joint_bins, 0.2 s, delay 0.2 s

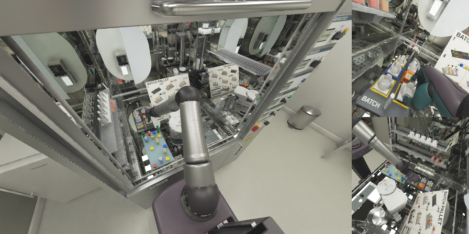R joints 17 59 25 82 52 -3 -61, 725 52 68, 13 22 -97, 99 0 13, 23, tips 15 21 124, 15 73 126, 7 45 66, -10 42 59, -22 41 53. Torso joints 748. Base. Camera 17 119 785, 63 -29 -72, -42 -91 0

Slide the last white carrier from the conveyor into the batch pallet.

128 128 128 128 128 128 128 19 128 128 128 128 128 128 128 128 128 128 128 128 128 128 128 128 128 128 128
